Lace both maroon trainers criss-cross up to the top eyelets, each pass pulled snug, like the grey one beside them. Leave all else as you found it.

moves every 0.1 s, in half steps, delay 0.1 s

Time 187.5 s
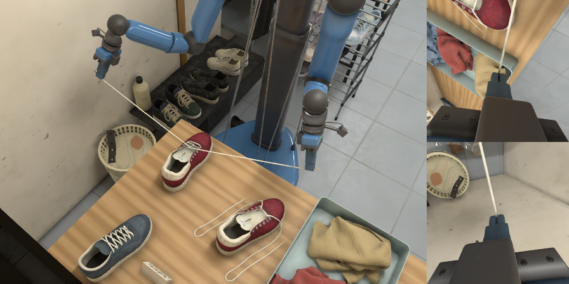C554 R391754511457588479457459419003e482741548 L582754407505587452545541579002e601747498

R546478501488520497500 L484500529512488526500
R574464499481532494500 L479502546518480541500
R598454497476542491500 L473504558524472552500
R613456487469550486500 L467502565529468556500
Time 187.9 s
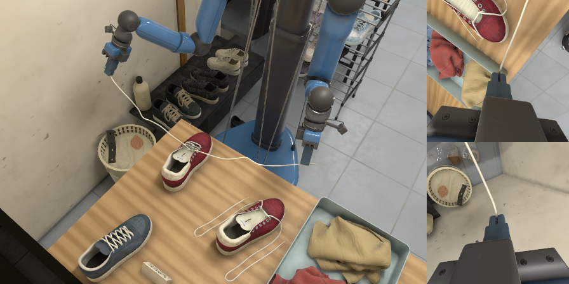C554 R403748511455586477442452434003e488743550 L578755414489591461525541588002e601747499

R619466478464554479500 L456500568533464553500
R615482466461556474500 L441496567535460546500
R608496454462558469500 L427492565534456539500
R601510444464558465500 L416488558536456528500
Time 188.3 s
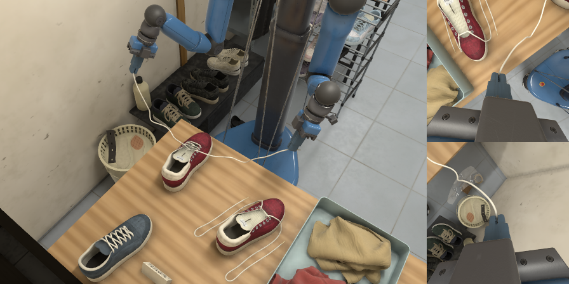C554 R431742504459586471413453484003e503746554 L565754431462590477480517597002e604747507

R593520440465556464500 L410484550534456519500
R584526442468558461500 L405482544530454513500
R576532445474560459500 L403482538522452509500
R568538454479564458500 L405486539516450508500
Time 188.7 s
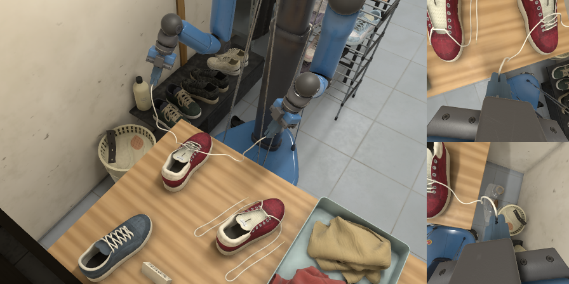C554 R448747493468589467407477528003e508747556 L547751440460590483451495587002e604747504

R558542461483570458500 L409496546516446508500
R546548471487574460500 L421520555524444512500
R536552478491576462500 L436544558535444516500
R529552478494580465500 L463572560545450516500
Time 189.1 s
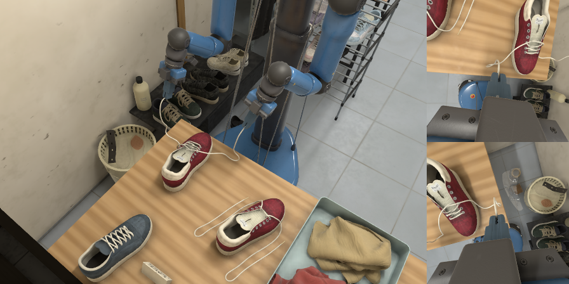C554 R459757485479593471433507574003e509747556 L529753450461590481421478558002e602747501

R524552475494582472500 L489592558550456513500
R518550464494582482500 L503594550548460511500
R514546452492580489500 L508584544544464509500
R507542440488576497500 L507562532532474506500
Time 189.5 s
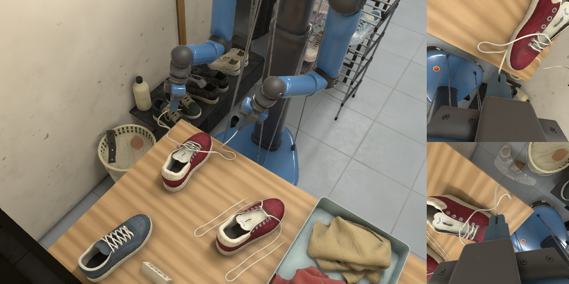C554 R464769477480596480498520598003e508747553 L527774463455589502411455513002e612746509

R503540430484574505500 L504538519520482503500
R502536423477568512500 L502518509510492500500
R499532423474558515500 L501506502503498500500
R499526438475544514500
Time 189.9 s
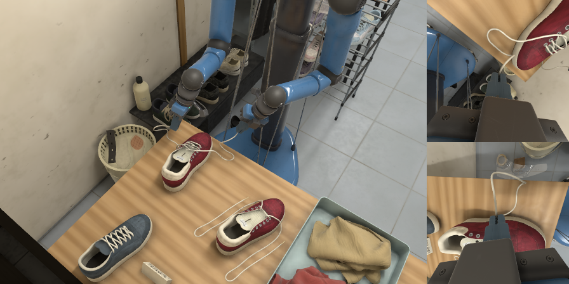C554 R465777463465592481539533586003e508746548 L527779466454588507411454501002e614745511

R499516458480528510500
R500508480488514504500
hold
hold
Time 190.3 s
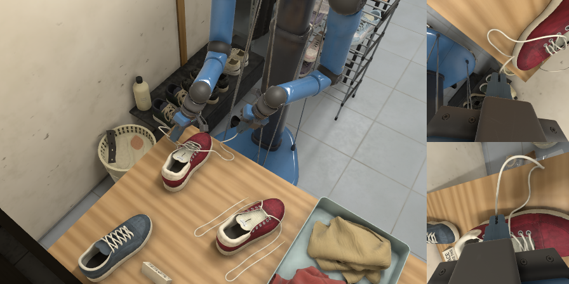C554 R465780455456587477552545573003e508746544 L527779466454588507412453501002e614745511

hold
hold
hold
hold
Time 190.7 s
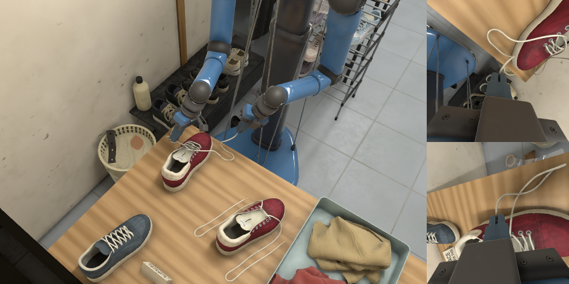C554 R464780455456587477552545573003e508746544 L527779466454588507411453501002e614745511

hold
hold
hold
hold
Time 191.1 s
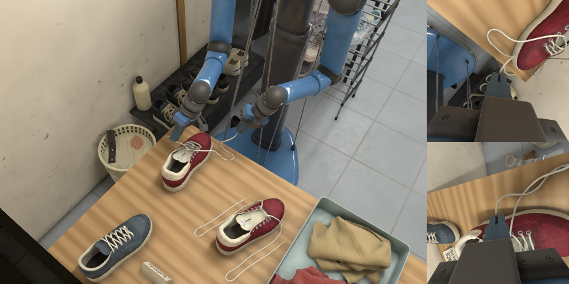C554 R464780455456587477552545573003e508746544 L527779466454588507412453501002e614745511

hold
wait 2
R500498500508506511500
R501496502517510520500
R503496500520512523500
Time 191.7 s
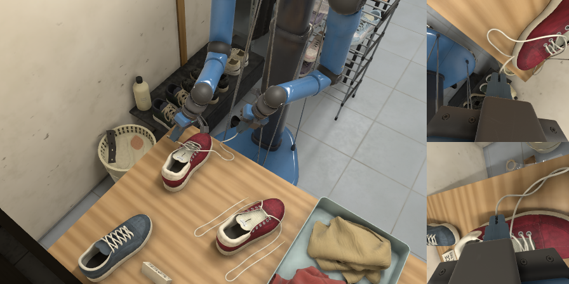C554 R464780455451585482551545573003e508745543 L527779466454588507411453501002e614745511

R503496500518512524500 L500500500
R503494500519512526500
R503494500519514526500
R504496502518514524500
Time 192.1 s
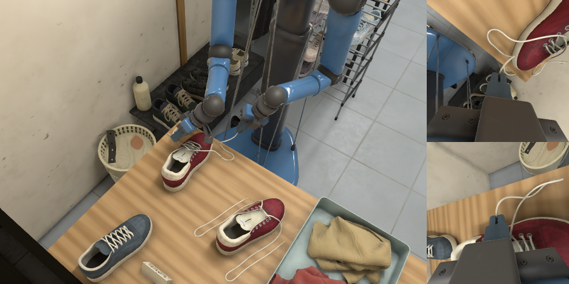C554 R465779455435576500550543575003e509744536 L527779466454588507411453501002e614745511

R503498500518512521500
R503500498511506512500
R504504495504502505500
R502506496
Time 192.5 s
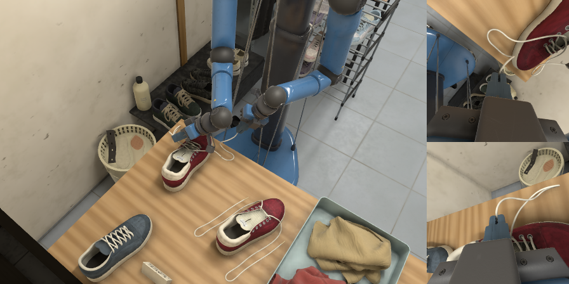C554 R466779455426567512550542576003e511741528 L527779466454588507412453501002e614745511

R502504496
R504504495499498498500
R507504492498498497500
R506506491493494490500
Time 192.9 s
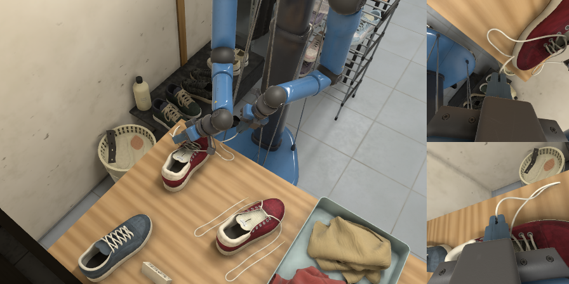C554 R467780453427567511550542576003e511741527 L527779466454588507411453501002e614745511

R504506492489492486500
R504506495493494490500
R506506495
R507504492
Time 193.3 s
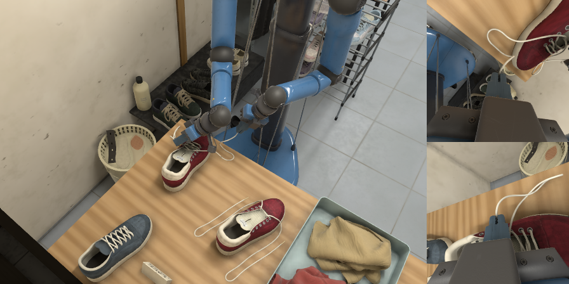C554 R467781452431572505549542576003e511742529 L527779466454588507411453501002e614745511

R507502492498498497500
R502504496493494488500
R499506498487488480500
R497504500489490486500
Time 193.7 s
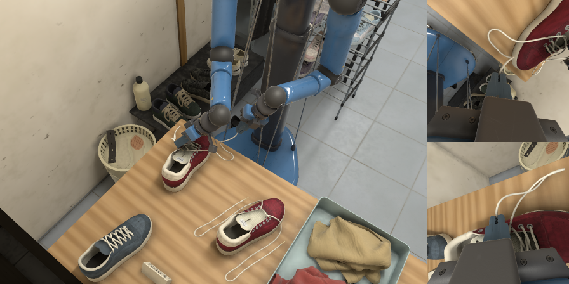C554 R468782451437578498549542576003e510742532 L527779466454588507412453501002e614745511

hold
hold
hold
hold
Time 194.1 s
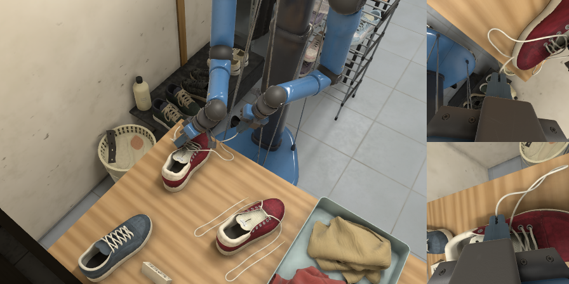C554 R468783451439579495549543576003e510743533 L527779466454588507412453501002e614745511

hold
R500500500
R500500500500500500510
hold
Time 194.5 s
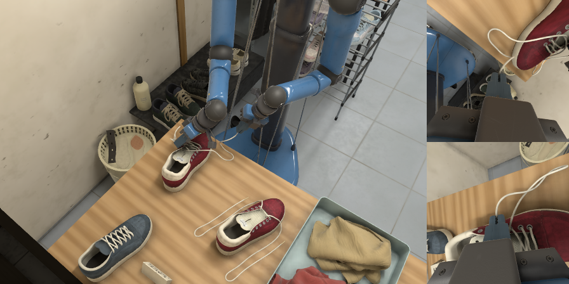C554 R468783451439579495549543576003e510743533 L527779466454588507411453501002e614745511

hold
hold
hold
hold
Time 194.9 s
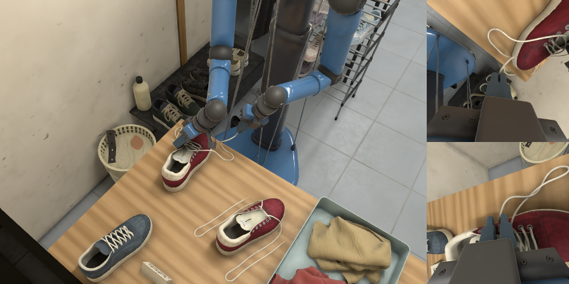C554 R468783451439579495549543576013e510743533 L527779466454588507412453501002e614745511

R508492501500500497500
R519476506502498496500
R516466525509486486500
R502466559522468469500
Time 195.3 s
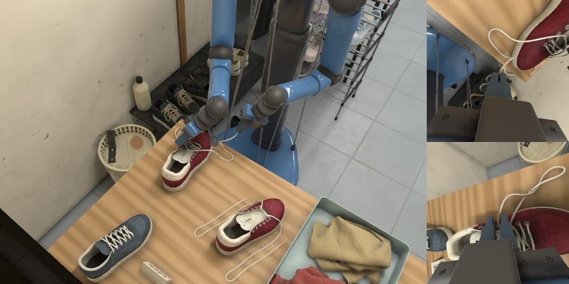C554 R471778453443582495547538580013e510743535 L527779466454588507412453501002e614745511

R487468582524452459500
R481470592517442457500
R483476590510434460500 L494492495501494494500
R488484587504428465500 L484480479502480483500
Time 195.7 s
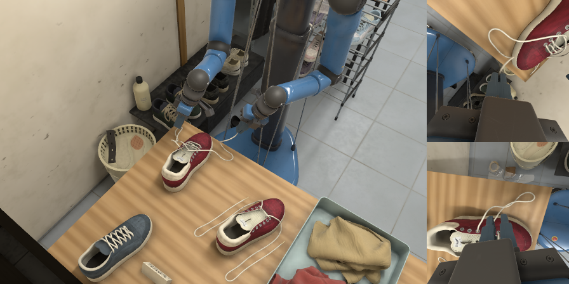C554 R468772472474596489517516597013e507746548 L527778465455589506411455500002e614746510

R494496582495428466500 L474470462500462473500
R501510574488428467500 L460464447498442467500
R508522567482432469500 L449470443494430469500
R515534559474438469500 L443486445489424476500
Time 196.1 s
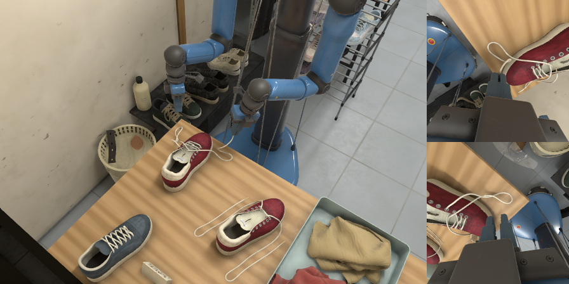C554 R468773487504597477474523594013e510747557 L520772457473596494409472469002e602747501

R516534548472452473500 L440504450485424484500
R512524533477470482500 L438516454478426491500
R509512518484484492500 L436526455473432498500
L435532457467438502500
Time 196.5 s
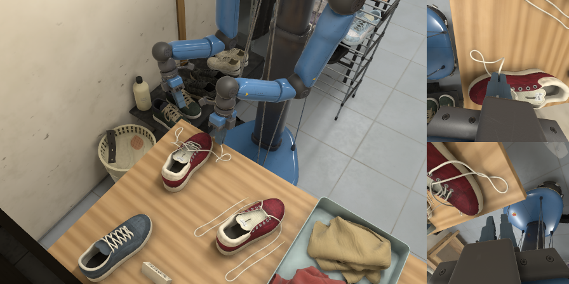C554 R471779496529589464453546575013e515747563 L507774446494596471436474427002e582744492

L444530462469448506500
L458522471476464508500
L475514484485480506500
R500500500 L491506494
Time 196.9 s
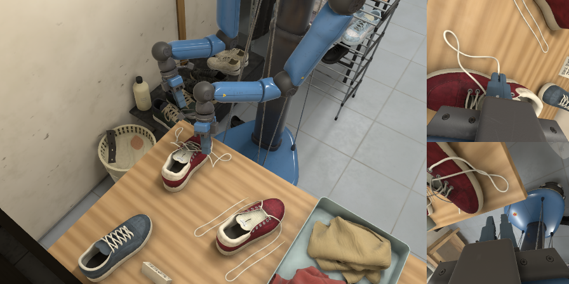C554 R471779496530588463452547574013e516747563 L495780438504588453464457417002e569740490

L500500500498500501500
hold
hold
hold
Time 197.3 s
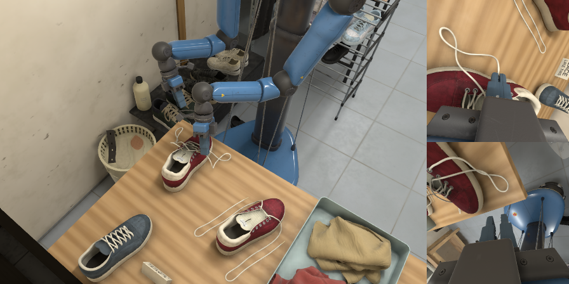C554 R471779496530588464452547574013e516747563 L495780438504587451466455417002e568740490

hold
hold
L500500500
hold
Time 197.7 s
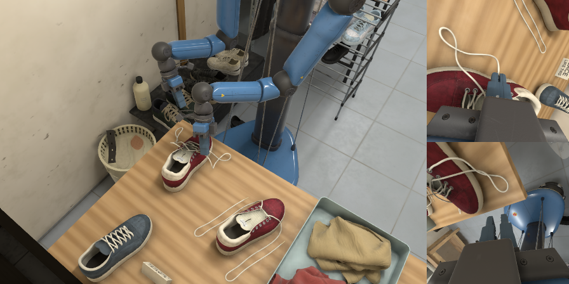C554 R471779496530588464452547574013e516747563 L495780438504587451466455417002e568740490

hold
hold
hold
hold
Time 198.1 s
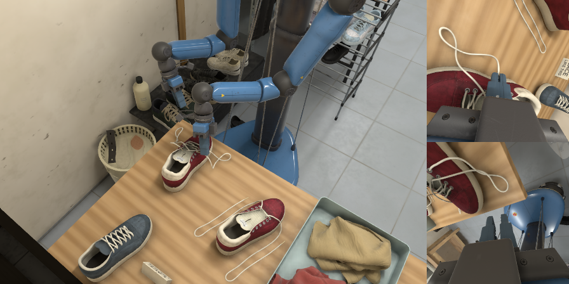C554 R471779496530588464452547574013e516747563 L495780438504587451466455417002e568740490

hold
hold
hold
hold
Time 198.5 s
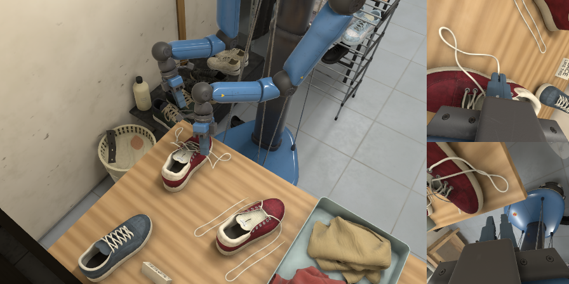C554 R471779496530588464452547574013e516747563 L495780438504587451466455417002e568740490

hold
hold
hold
hold
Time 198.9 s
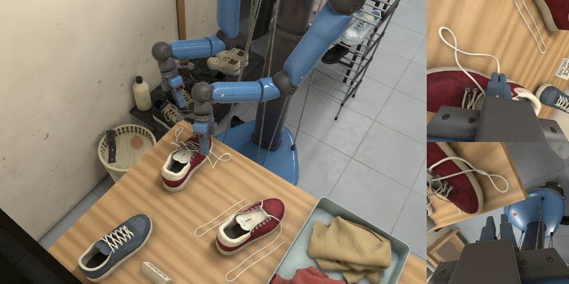C554 R471779496530588464452547574013e516747563 L495780438504587451466455417002e568740490

hold
hold
hold
L501498502494492489500
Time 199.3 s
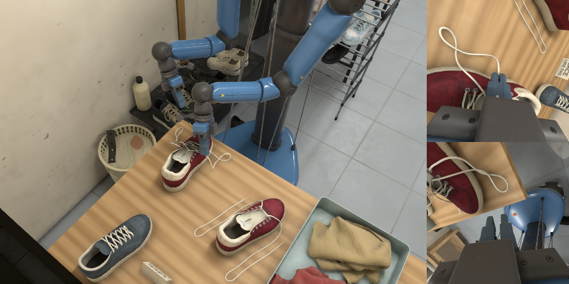C554 R471779496530588464452547574013e516747563 L495780438504587451466455417002e568740490

L501496502490486477500
L500494503488484474500
L500496503488484474500
L500496503488484474500
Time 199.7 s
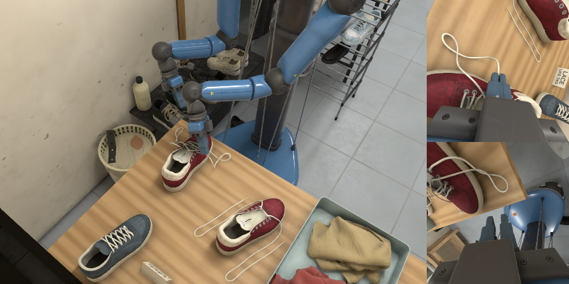C554 R471779496530588464452547574013e516747563 L495779438526580446467454417002e558735490

L498494504489484476500
L498494504489484476500
L500496503489486476500
L497500502494492485500
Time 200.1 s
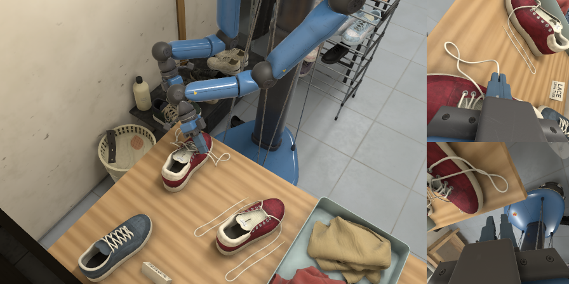C554 R471779496530588464452547574013e516747563 L495779439544570444468454417002e548728489

L496504501499496496500
L496506498
L496506498
L493504500501502502500
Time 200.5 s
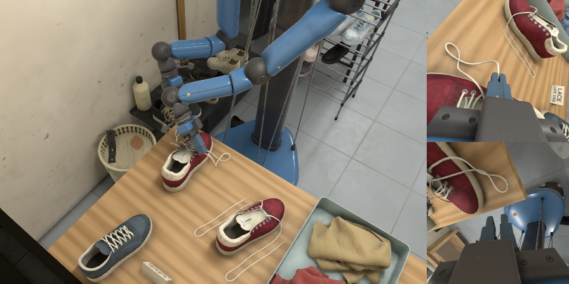C554 R471779496530588464452547574013e516747563 L494780439549567444469454417002e541723488

L490504503501502504500
L490506500503506510500
L492508499506508515500
L494506499506506511500
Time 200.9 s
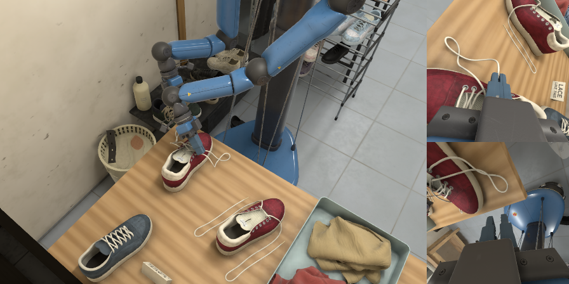C554 R471779496530588464452547574013e516747563 L492781439542571444469454417002e544725488

L491504502
L490504503
L490504503501502502500
L494504499505508514500
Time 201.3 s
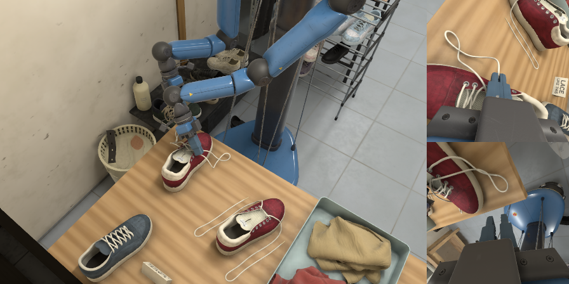C554 R471779496530588464452547574013e516747563 L490782439540573444468454417002e543724488

L500504497510512523500
L503502498506508518500
hold
hold
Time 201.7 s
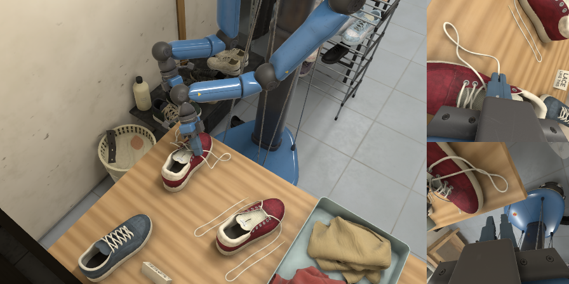C554 R471779496530588464452547574013e516747563 L490782439528579446469454417002e551730489

hold
hold
hold
hold
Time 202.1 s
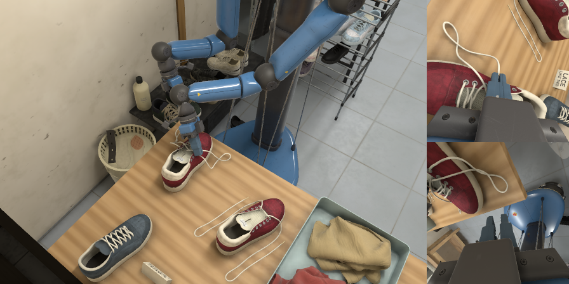C554 R471779496530588464452547574013e516747563 L490782439528579446469454417002e551730489

hold
L500500500
L500500500500500500511
hold
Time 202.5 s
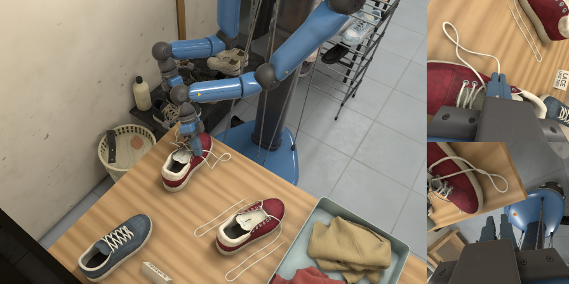C554 R471779496530588464452547574013e516747563 L490783439528579446469454417002e551730489

hold
hold
hold
hold
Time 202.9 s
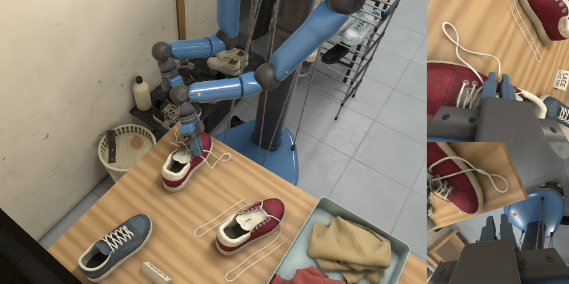C554 R471779496530588464452547574013e516747563 L490782439528579446469454417013e551730489

L498492507502502499500
L494476519504504499500
L508468527516512501500
L536472528531526502500
